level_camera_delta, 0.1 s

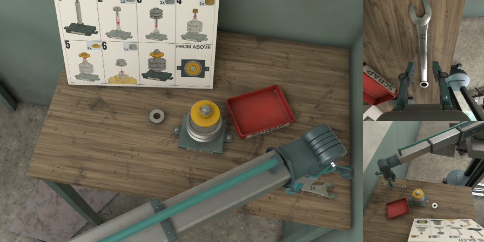R 279 961 286, 0 100 0, -17 0 -99, 42. Base. Camera 1008, 0 91 42, 100 0 0

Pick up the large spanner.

R509523499500500500500 B500500500
